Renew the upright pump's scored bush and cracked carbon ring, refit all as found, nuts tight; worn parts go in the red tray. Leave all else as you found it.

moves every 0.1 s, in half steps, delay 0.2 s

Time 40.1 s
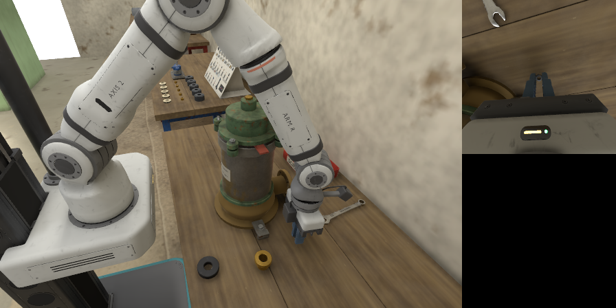C536 R547641347500600500514500401012e493505351

R500522500500502500512
R498514499
hold
hold
R500500500
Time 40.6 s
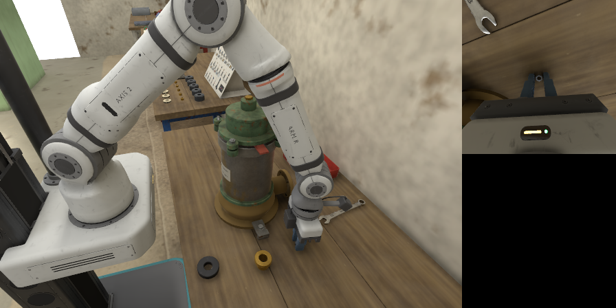C536 R548647347500600500509500400023e497510351

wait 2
R501482498
R502460497500502500500
R507436488500510500500
R510420480500524500500
R513404477500550500500
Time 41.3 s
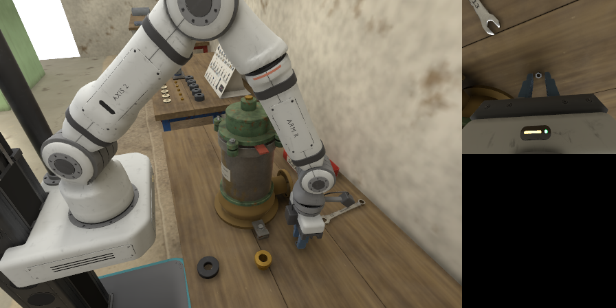C536 R548641346500600500508500400024e495508351

R512396481500574500500
R507392490500586500500
R502392501502588501500
R496392512502588501500
R491392521499588502500
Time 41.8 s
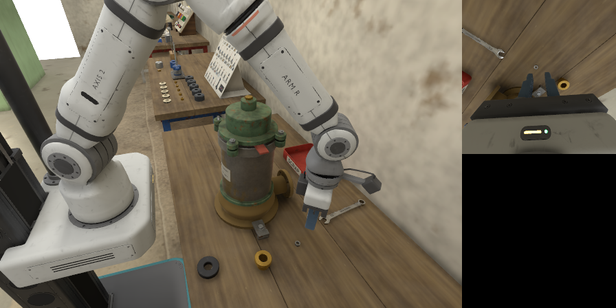C536 R550615342500600500453500412024e482496350

R484398533499588502500
R479402544500590500500
R475408552502590501500
R471412558502590501500
R466420567502588501500
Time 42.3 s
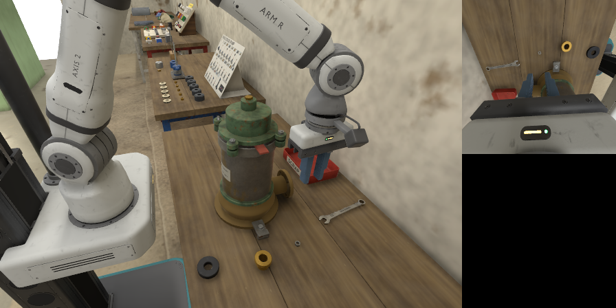C536 R546588350501600500404501473024e466486354

R462428572499588502500
R461442574499584502500
R464460570502576501500
R471484554502556501500
R482506534502538501500
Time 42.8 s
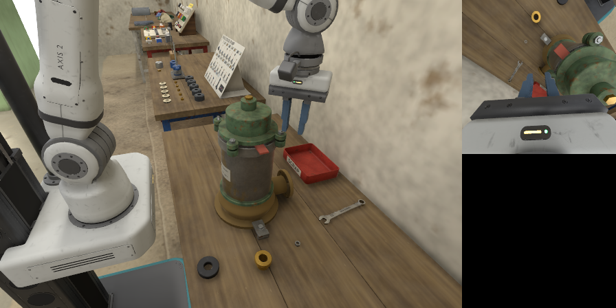C536 R537569368500600499412501548024e451480359

R492524517500520500500
R496532505
R500532500
R501530498502500501476
R500518500
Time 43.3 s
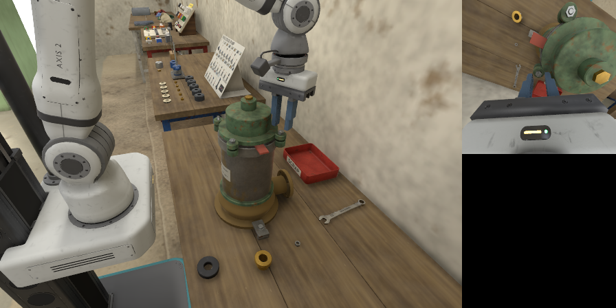C536 R534573375500600500426501567024e448479361

hold
hold
hold
hold
hold
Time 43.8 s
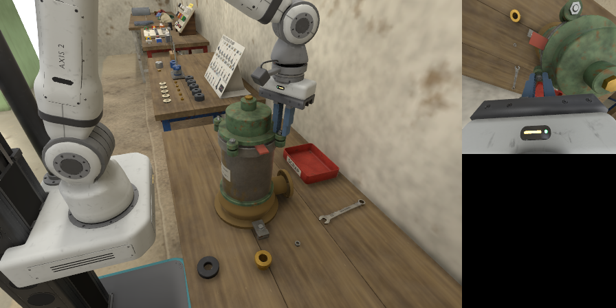C536 R534576375500600500426500567014e450480361

hold
R500500500498454499500
R500500500498406499500
R500500500500386500500
R500500500501384498500
R500500500501384498500
R501500498501384498500
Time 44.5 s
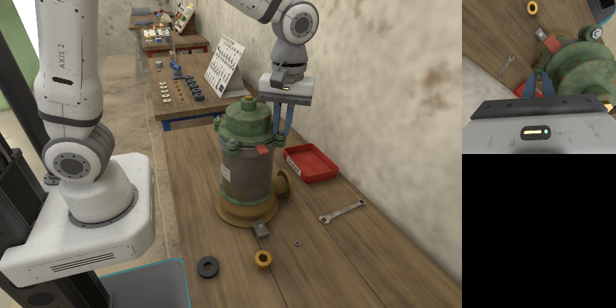C536 R534576375500600500402500521014e450480361

R501500498500384500500
R501500498500384500500
R501500498501384498500
R501500498501384498500
R501498498500384497500
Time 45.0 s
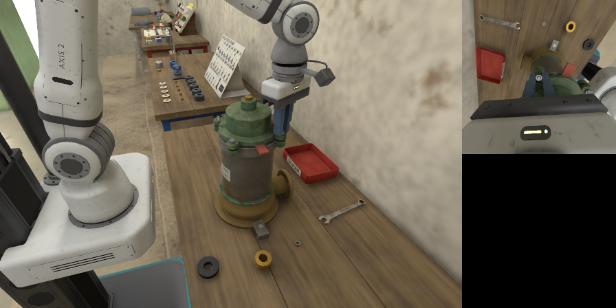C536 R534576375500600500433500426014e450480361

R501498498500384497500
R502498501501384498500
R502498501500384500500
R502498501501384498500
R502498501501384498500
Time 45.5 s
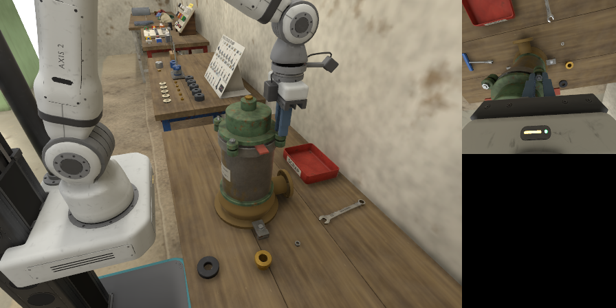C536 R534576374500600500531500405014e450480361

R502498501501384498500
R502498501501384498500
R502498501501384498500
R502498501501384498500
R500498500501384498500
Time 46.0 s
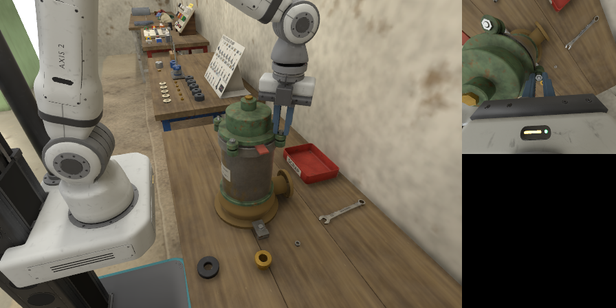C536 R534576374500600500598500479014e450480361

R500498500501384498500
R500498500501384498500
R500498500501384498500
R500498500501384498500
R500498500501392498510
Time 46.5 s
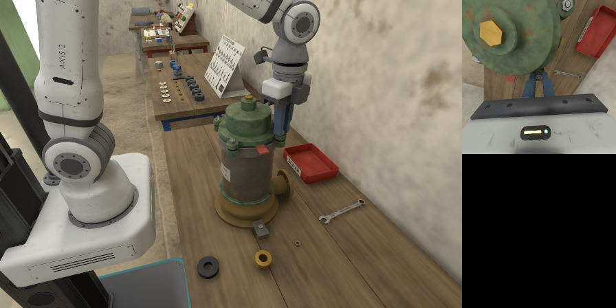C536 R534576374499600500567501574014e450480361

R500498500501432498508
R500498500501474498500
hold
hold
hold
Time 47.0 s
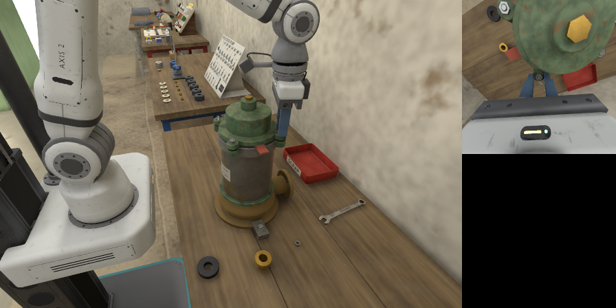C536 R534576374500600500501500600022e450480361

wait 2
R500500500500548500500
R500502500500598500500
R500502500500622500500
R500500500499624502500
R497500500500624503500
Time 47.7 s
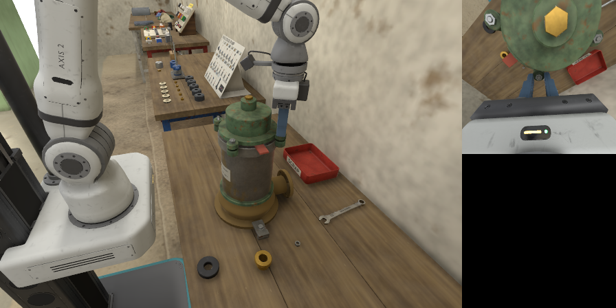C536 R534576374500600500534500594022e450480361

R499500502502624501500
R500500500500624500500
R500500500499622502500
R500500500499622502500
R500500500499624502500
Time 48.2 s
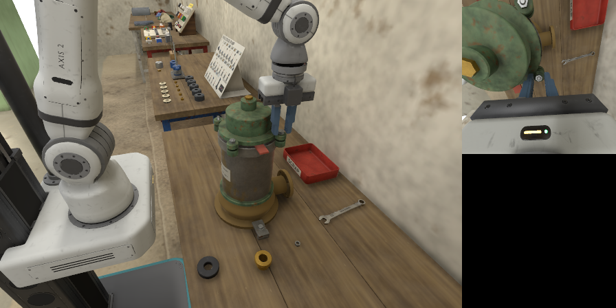C536 R534576375500600500599500511022e450480361

R498500499500624500500
R500500500500624500500
R500500500500624500500
R500500500500622503500
R500500500500622503500
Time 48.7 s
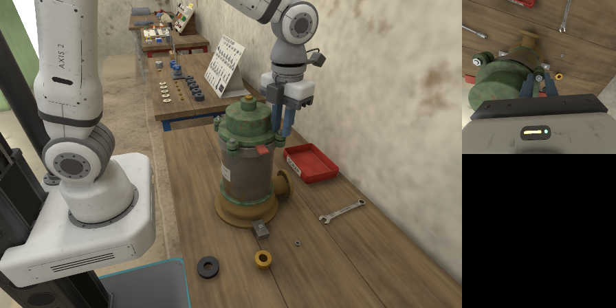C536 R534576375501600500554500416022e450480361

R500498500500624500500
R500498500500624500500
R498500499500624500500
R500500500499624502500
R500500500499622502500
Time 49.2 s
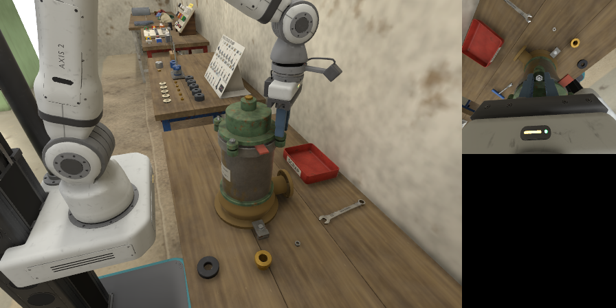C536 R534576375500600500448500415022e450480361

R500500500500622500500
R500500500500624500500
R500498500500624500500
R500500500500624500500
R500500500500624500500
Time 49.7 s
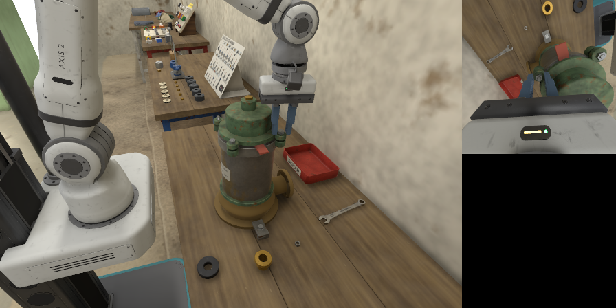C536 R534576374500600500400500509022e450480361

R500500500500616500478
R500500500500574500500
hold
hold
R498498499500492500500
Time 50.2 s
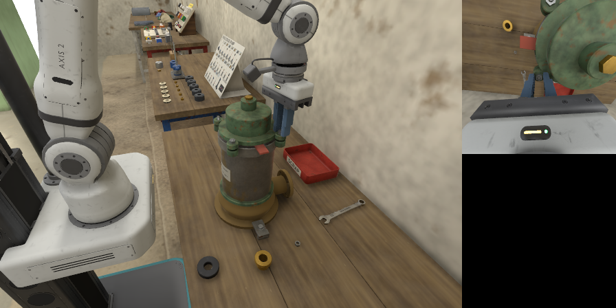C536 R534576375501600500452500588013e450480361

R498498499500450500500
R498498499500404500500
R498498499500380500500
R498498499500376500500
R498498499500376500500
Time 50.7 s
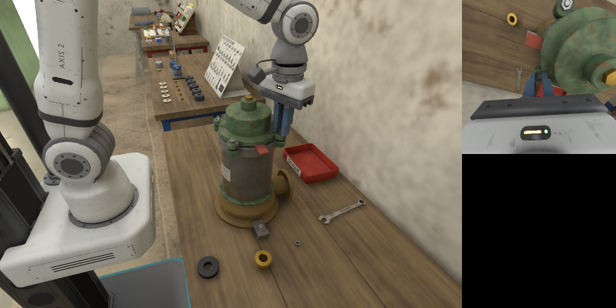C536 R534576375500600500427500568012e450480361

R500498500500376500500
R500498500501376498500
R500498500501374498500
R500498500501376498500
R500498500501376498500
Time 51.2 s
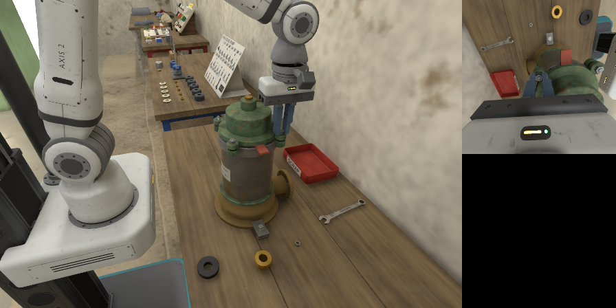C536 R534576375500600500407500464012e450480361

R500498500501376498500
R500498500501376498500
R500498500501376498500
R500498500501376498500
R500498500501376498500
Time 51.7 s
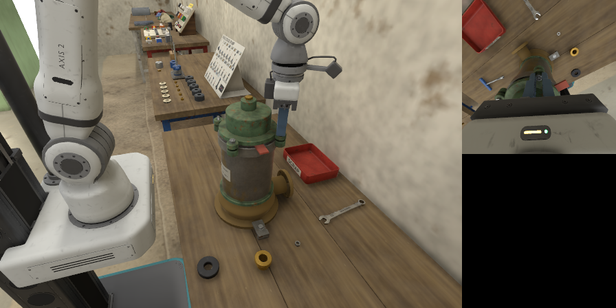C536 R533576374500600500492500400012e450480361

R500498500501374498500
R502498501501374498500
R502498501501376498500
R500498500501376498500
R500498500501376498500
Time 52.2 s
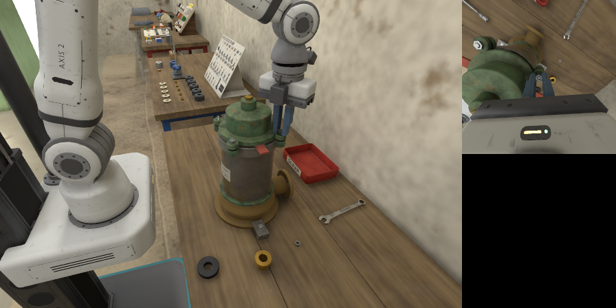C536 R534576374500600500587500450012e450480361

R499498502501376498500
R499498502501376498500
R499498502501376498500
R499498502501384498510
R499498502501426498500
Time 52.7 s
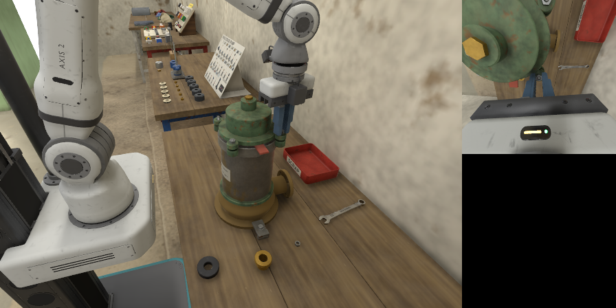C536 R534576374500600500583500556012e450480361

R499498502501470498500
hold
hold
hold
R498500499499550502500
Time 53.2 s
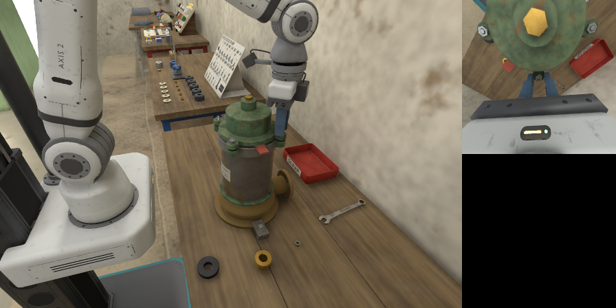C536 R534576375501600500540500592022e449480361

R500500500499598502500
R500500500500620500500
R500500500500622500500
R500500500500624500500
R500500500502622501500
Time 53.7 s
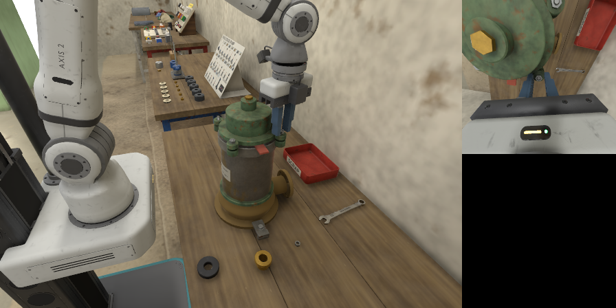C536 R534576375500600500588500547022e450480361

R500500500502622501500
R498498499499622502500
R500500500499622502500
R500500500499622502500
R500500500500624500500
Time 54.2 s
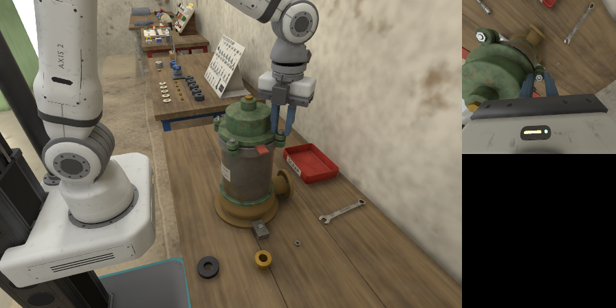C536 R534576375500600500582500442022e449480361

R500500500500622500500
R500500500500622500500
R500500500502622501500
R500500500502622501500
R500498500499622502500
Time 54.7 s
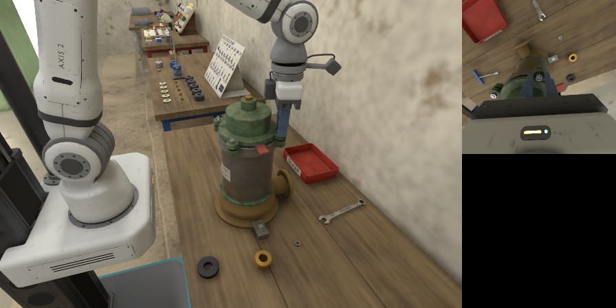C536 R534576375500600500485500401022e449480361

R500498500499624502500
R500500500500624500500
R498500499500622500500
R500500500500622500500
R500500500500622500500
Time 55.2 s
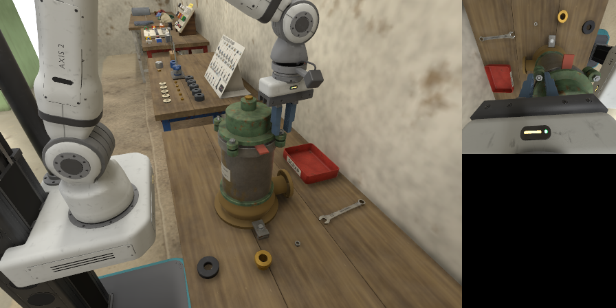C536 R534576375500600500405500469022e450480361

R500500500500622500500
R500498500500622500500
R500498500500614500478
R500500500500574500500
hold
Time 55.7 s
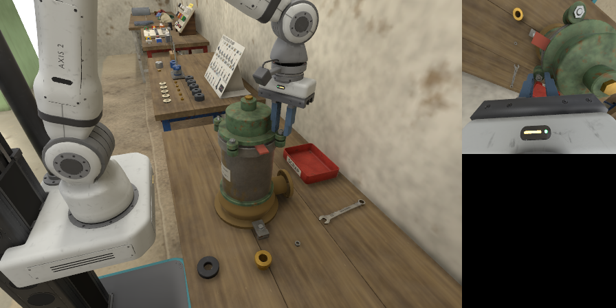C536 R534576375500600500429500570022e449480361

hold
R500500500500500500500
hold
R500500500500492500500
R500500500500450500500
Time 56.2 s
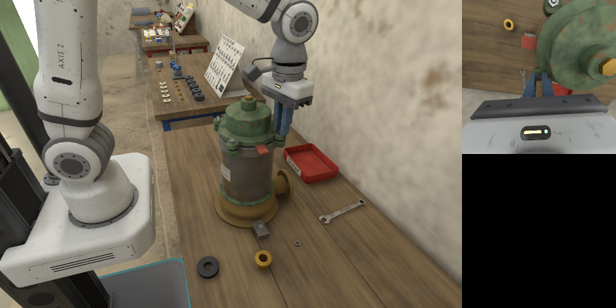C536 R534576374501600500447500584012e449480361

R500500500500404500500
R500500500500380500500
R500500500500376500500
R500500500500376500500
R500500500500376500500
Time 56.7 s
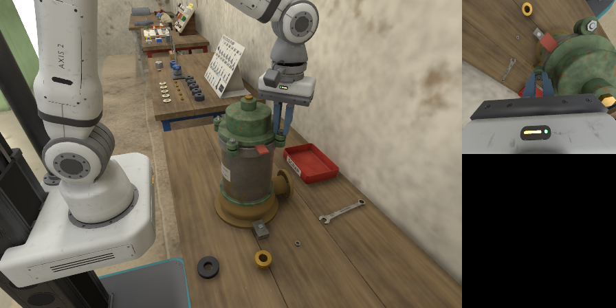C536 R534576375500600500405500532012e450480361

R500500500501376498500
R500500500501376498500
R500500500501376498500
R500500500500376500500
R500500500500376500500
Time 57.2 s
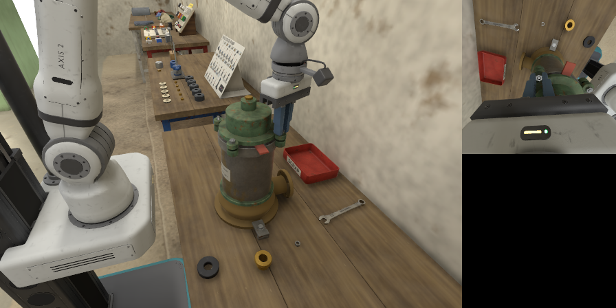C536 R534576375500600500430500429012e450480361

R500500500501376498500
R500500500501376498500
R500500500501376498500
R500500500501376498500
R500500500501376498500
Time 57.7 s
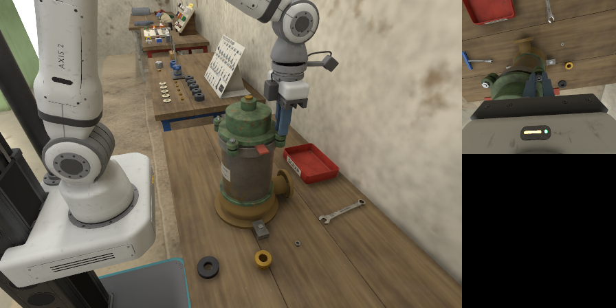C536 R534576374500600500533500406012e450480361

R500500500500376500500
R500500500500374500500
R500500500501374498500
R500500500501376498500
R500500500501376498500
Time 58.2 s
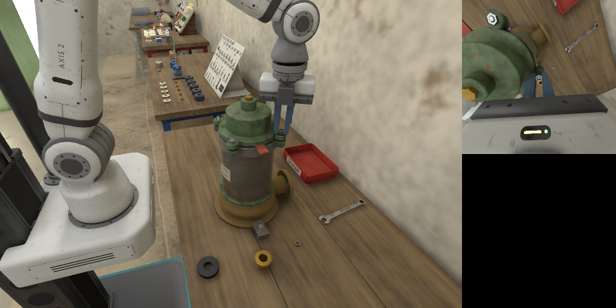C536 R534576374500600500599500490012e450480361

R500500500501376498500
R500500500501376498500
R500500500501384498510
R500500500501426498500
R500500500500470500500
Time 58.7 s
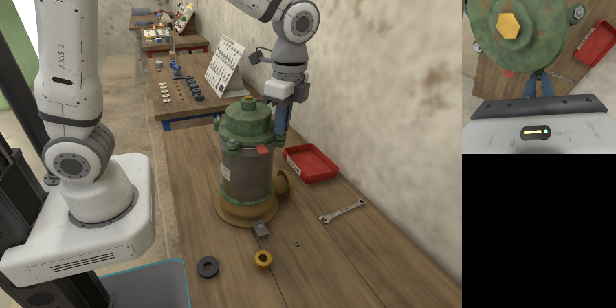C536 R534576374500600500553500585012e450480361

hold
hold
hold
R500498500500550500500
R500498500500600500500
R500500500500622500500
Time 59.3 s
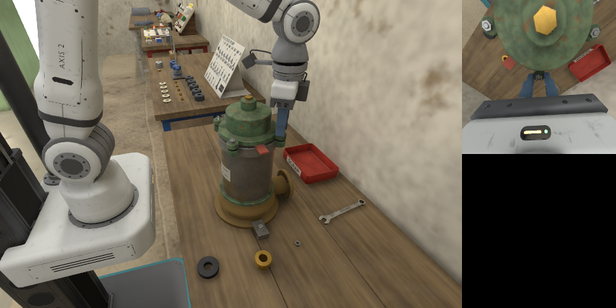C536 R534576374500600500532500595022e450480361

R500500500500622500500
R500500500499622502500
R497500500499622502500
R499500502499622502500
R500498500500622500500
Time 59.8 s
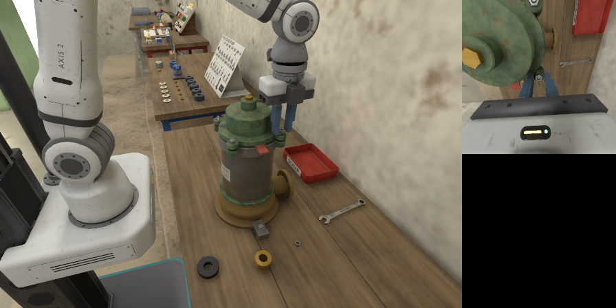C536 R534576374500600500597500523022e450480361

R500498500500622500500
R498500499500622500500
R500500500499622502500
R500500500500622503500
R500500500502622501500
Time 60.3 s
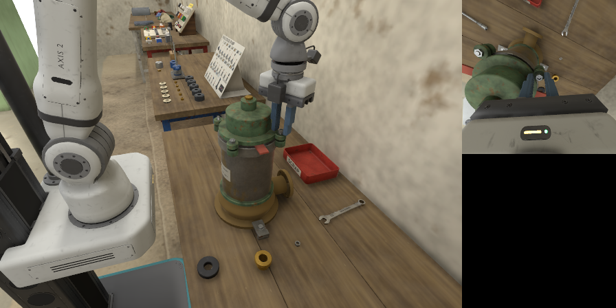C536 R533576375501600500565500424022e449480361

R500500500500624500500
R500500500499624502500
R500500500499622502500
R500500500500622500500
R500498500500622500500
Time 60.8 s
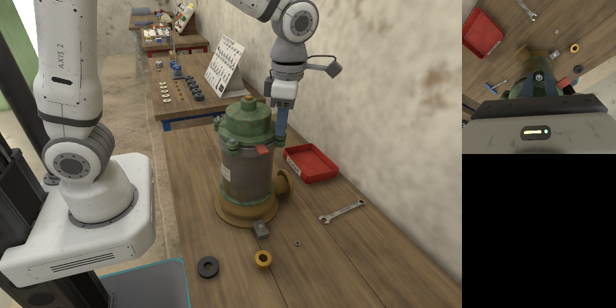C536 R534576375500600500461500408022e450480361

R500498500500622500500
R500500500500622500500
R498500499500622500500
R500500500500622500500
R500500500499622502500
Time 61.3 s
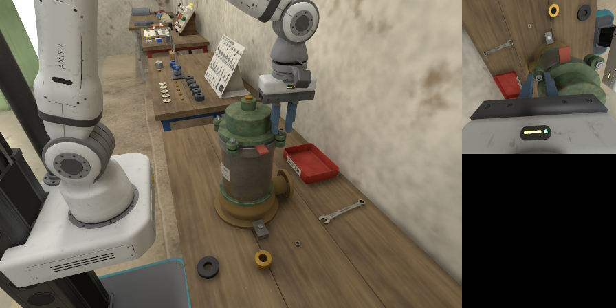C536 R534576375500600500400500493022e449480361

R500500500499614502478
R500500500500574500500
hold
hold
R500500500500492500500
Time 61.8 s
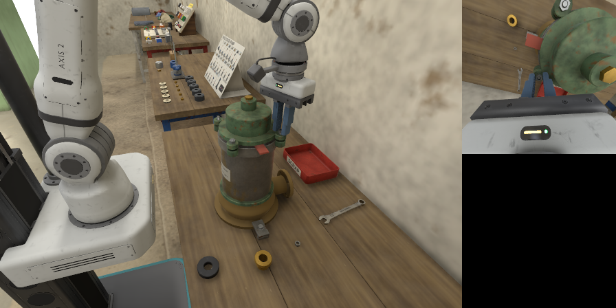C536 R534576374500600500438500578013e449480361

R500498500500450500500
R500498500500404500500
R500498500501382498500
R500498500501378498500
R500498500500376500500
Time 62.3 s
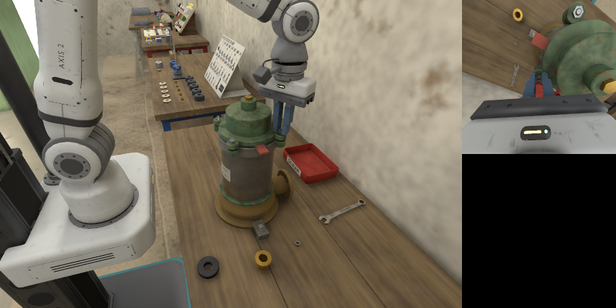C536 R534576374500600500416500554012e449480361

R500498500500374500500
R500498500501376498500
R500498500501376498500
R500498500500376500500
R500498500500376500500
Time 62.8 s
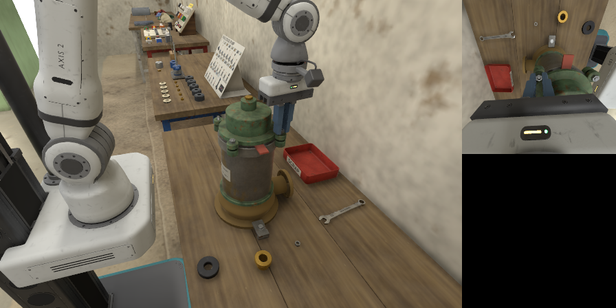C536 R534576374500600500414500449012e449480361

R500498500501376498500
R500498500501376498500
R500498500501376498500
R500498500501374498500
R500498500501374498500
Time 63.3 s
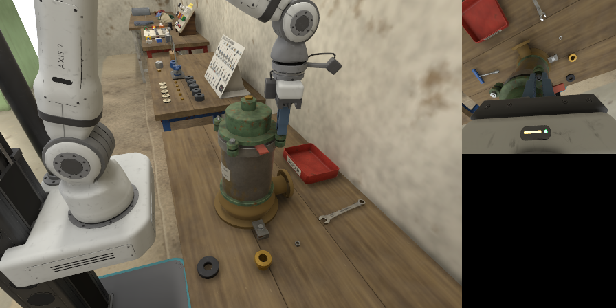C536 R534576374500600500509500400012e449480361

R500498500501376498500
R500498500501376498500
R500498500500376497500
R500498500500376497500
R500498500500376500500
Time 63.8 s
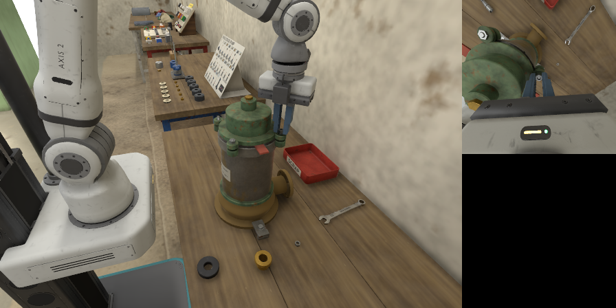C536 R534575374500600500594500465012e449480361

R500498500500376500500
R500498500501376498500
R500498500501376498500
R500498500501384498510
R500498500501424498500
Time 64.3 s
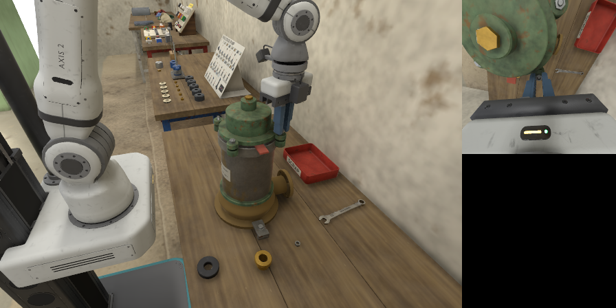C536 R534575374500600500572500569012e450480361

hold
hold
hold
R499500502500500500500
hold
R500500500
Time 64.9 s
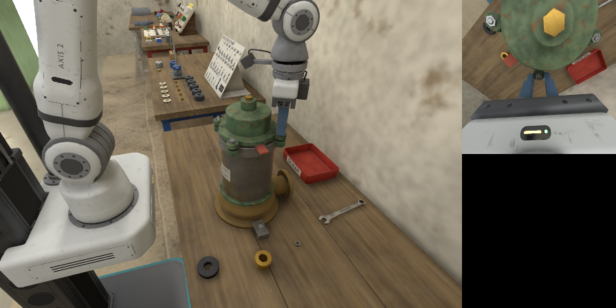C536 R534575374500600500525500597022e449480361

hold
R498500499500508500500
R500500500500546500500
R500500500500588500500
R500500500499610502500
